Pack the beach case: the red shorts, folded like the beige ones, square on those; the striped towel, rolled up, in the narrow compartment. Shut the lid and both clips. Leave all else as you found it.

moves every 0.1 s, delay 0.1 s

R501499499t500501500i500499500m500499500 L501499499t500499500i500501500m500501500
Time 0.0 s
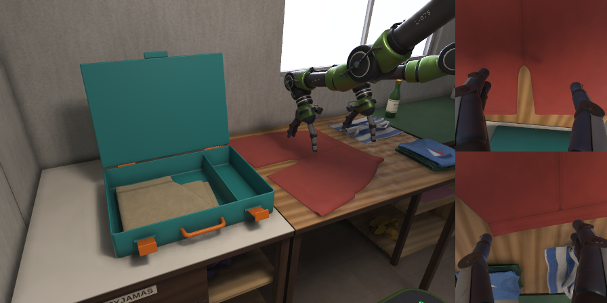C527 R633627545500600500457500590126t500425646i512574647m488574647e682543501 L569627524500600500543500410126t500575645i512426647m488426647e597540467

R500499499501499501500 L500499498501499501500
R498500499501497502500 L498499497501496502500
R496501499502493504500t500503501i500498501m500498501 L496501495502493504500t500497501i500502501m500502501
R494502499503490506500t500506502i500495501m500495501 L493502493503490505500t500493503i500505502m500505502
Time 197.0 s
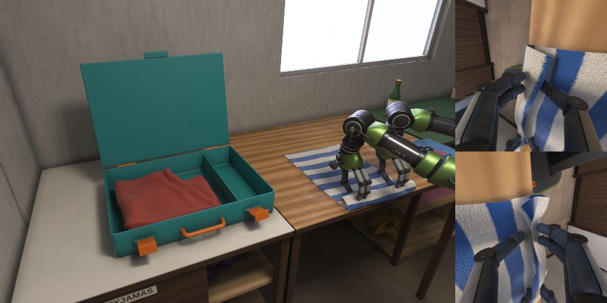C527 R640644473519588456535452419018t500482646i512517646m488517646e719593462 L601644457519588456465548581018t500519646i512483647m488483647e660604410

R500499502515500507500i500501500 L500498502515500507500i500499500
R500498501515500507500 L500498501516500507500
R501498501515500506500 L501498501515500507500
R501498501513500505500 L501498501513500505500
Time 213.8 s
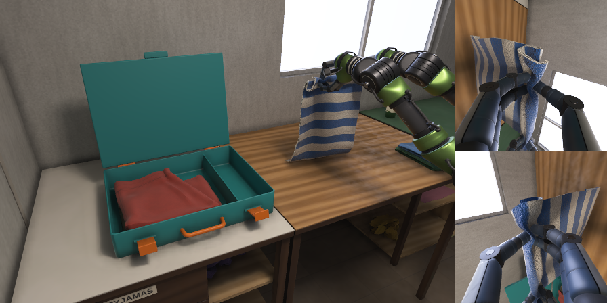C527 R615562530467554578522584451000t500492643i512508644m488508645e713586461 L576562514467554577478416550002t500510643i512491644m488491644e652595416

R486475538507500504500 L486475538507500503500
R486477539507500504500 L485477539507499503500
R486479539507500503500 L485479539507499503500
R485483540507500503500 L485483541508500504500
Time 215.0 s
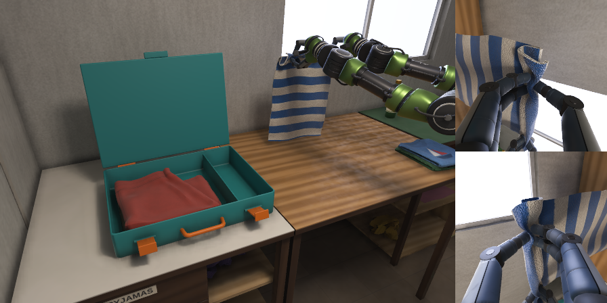C527 R599550568463536586514593467000t500492644i512508644m488508644e702556480 L560551552464537586485407534002t500510643i512491644m488491644e642565436

R499498509e494447508 L498497510
Re497464504
L503497501501500500500e498489503
Le499491501
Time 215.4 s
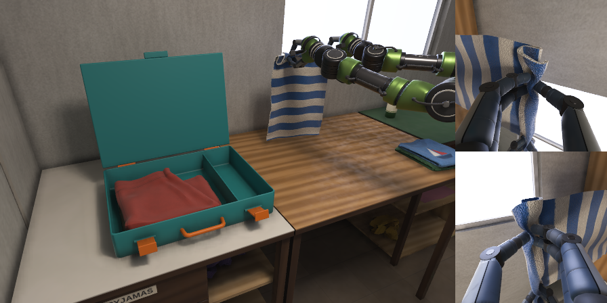C527 R596550571463535586514594468000t500492644i512508644m488508644e699537483 L558551556463535586486406532002t500510643i512491644m488491644e640557439

R506499498 Le499492500
L504498497
hold
hold
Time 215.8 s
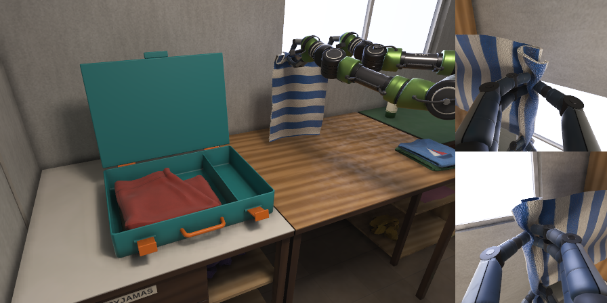C527 R597550571463535586514594468000t500492644i512508644m488508644e699537483 L558551556463535586486406532002t500510643i512491644m488491644e640556439

hold
hold
R505498498501500501500
hold
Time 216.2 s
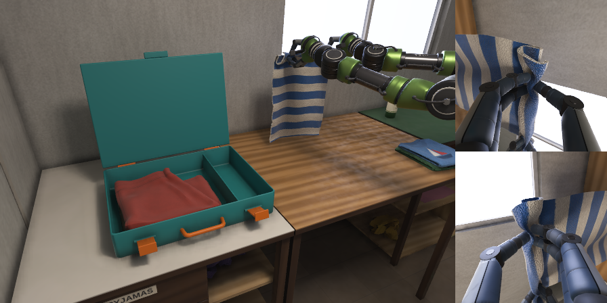C527 R597550571463535586514594468000t500492644i512508644m488508644e700537483 L558551556463535586486406532002t500510643i512491644m488491644e640556439

hold
R505498498500500500500i500487494
hold
hold
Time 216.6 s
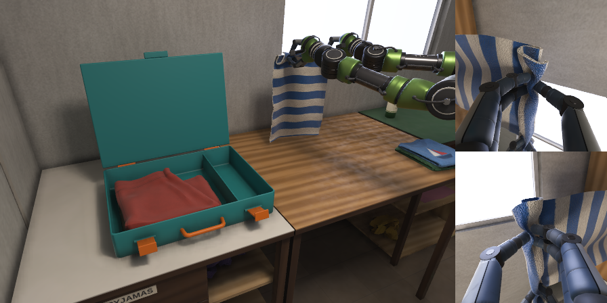C527 R597550571463535586514594468000t500492644i512508644m488508644e700538483 L558551556463535586486406532002t500510643i512491644m488491644e640556439

hold
hold
hold
hold
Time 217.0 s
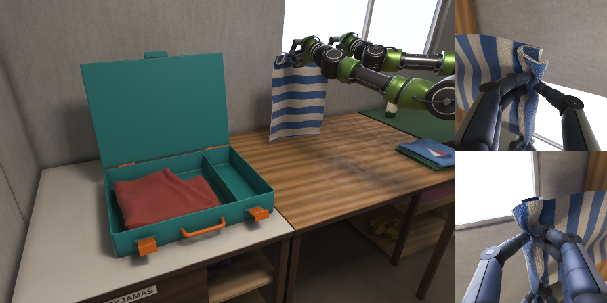C527 R597550571463535586514594468000t500492644i512508644m488508644e700538483 L558551556463535586486406532002t500510643i512491644m488491644e640556439

hold
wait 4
R506502498499500500500e501510500 L504501496499500500500
R506506496e504521499 L504505495
R508511494498500499500 L505510493498500499500
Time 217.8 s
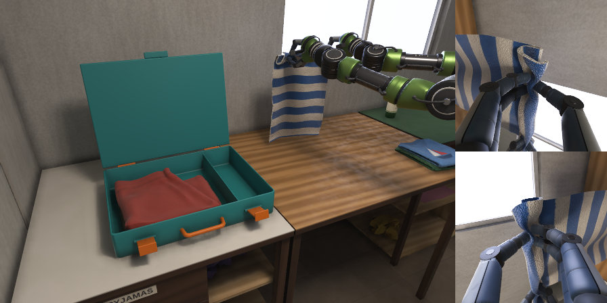C527 R597550571463535586514594468000t500492644i512508644m488508644e700538483 L558551556463535586485406532002t500510643i512491644m488491644e641556439

R509514491498500499500 L507513490498500499500
R510517487497500499500 L508516486497500499500
R511520484496500499500 L510520483496500499500
R512523480494500497500 L511522479493500498500
